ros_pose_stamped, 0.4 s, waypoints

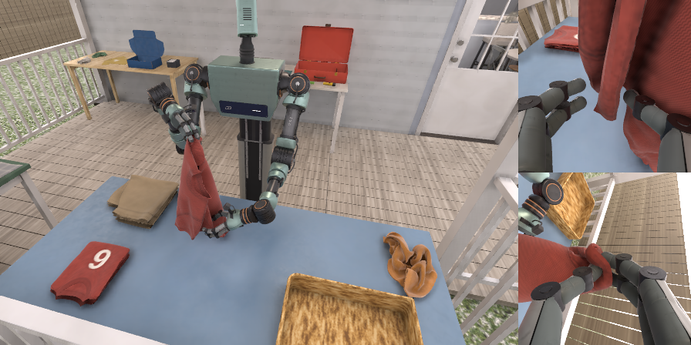R 541 -54 1301, 55 75 -37, 27 25 93, 0, tips 0 -10 144, 12 2 146, -12 4 147. L 597 -11 947, 14 -90 -41, -99 -15 0, 42, tips 0 30 145, 12 -29 146, -12 -28 147. Base. Camera 1285 346 1761, -78 -18 -59, -23 97 1
right_pose: {position: {x: 0.5412, y: -0.0539, z: 1.3011}, orientation: {x: 0.285, y: 0.776, z: 0.541, w: 0.156}}
right_gripper: {position: 0.0000}
right_thumb: {thumb_x: 0.0000, thumb_y: -0.0097, thumb_z: 0.1444}
right_index: {index_x: 0.0115, index_y: 0.0023, index_z: 0.1465}
right_middle: {middle_x: -0.0115, middle_y: 0.0036, middle_z: 0.1466}
left_pose: {position: {x: 0.5972, y: -0.0115, z: 0.9470}, orientation: {x: 0.636, y: -0.546, z: 0.415, w: 0.354}}
left_gripper: {position: 0.0418}
left_thumb: {thumb_x: 0.0000, thumb_y: 0.0302, thumb_z: 0.1452}
left_index: {index_x: 0.0115, index_y: -0.0289, index_z: 0.1464}
left_middle: {middle_x: -0.0115, middle_y: -0.0285, middle_z: 0.1468}
base: {forward: 0.0000, left: 0.0000, turn_left: 0.000}

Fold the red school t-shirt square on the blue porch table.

right_pose: {position: {x: 0.5412, y: -0.0538, z: 1.3012}, orientation: {x: 0.285, y: 0.776, z: 0.540, w: 0.156}}
right_thumb: {thumb_x: 0.0000, thumb_y: 0.0213, thumb_z: 0.1239}
right_index: {index_x: 0.0115, index_y: -0.0232, index_z: 0.1306}
right_middle: {middle_x: -0.0115, middle_y: -0.0218, middle_z: 0.1305}
left_pose: {position: {x: 0.5973, y: -0.0111, z: 0.9470}, orientation: {x: 0.636, y: -0.546, z: 0.415, w: 0.354}}
left_gripper: {position: 0.0327}
left_thumb: {thumb_x: 0.0000, thumb_y: 0.0262, thumb_z: 0.1452}
left_index: {index_x: 0.0115, index_y: -0.0239, index_z: 0.1464}
left_middle: {middle_x: -0.0115, middle_y: -0.0235, middle_z: 0.1468}
base: {forward: -0.0001, left: 0.0001, turn_left: 0.000}
